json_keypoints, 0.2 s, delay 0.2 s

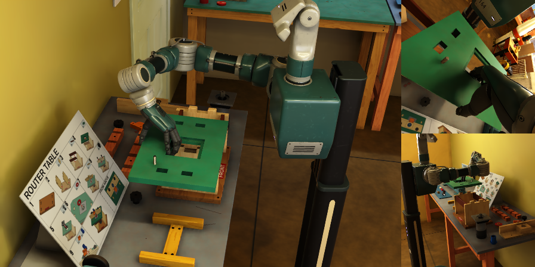R 458 53 256, 20 12 -97, -97 17 -18, 82, tips 15 -2 124, 22 95 125, 4 95 125, -12 98 122, -27 88 109. Base. Camera 388 1389 1172, -4 -84 -55, -100 2 3
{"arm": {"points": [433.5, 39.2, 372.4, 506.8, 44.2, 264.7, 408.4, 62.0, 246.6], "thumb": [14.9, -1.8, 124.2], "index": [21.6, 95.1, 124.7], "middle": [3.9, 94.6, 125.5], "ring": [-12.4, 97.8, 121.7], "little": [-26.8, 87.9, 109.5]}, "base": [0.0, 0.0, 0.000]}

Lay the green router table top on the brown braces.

{"arm": {"points": [416.0, -59.0, 376.6, 479.9, -51.4, 266.3, 395.3, -36.9, 252.6], "thumb": [16.5, 45.8, 118.5], "index": [20.1, 65.4, 123.8], "middle": [3.8, 83.3, 124.7], "ring": [-11.8, 88.9, 122.4], "little": [-27.3, 91.8, 108.3]}}
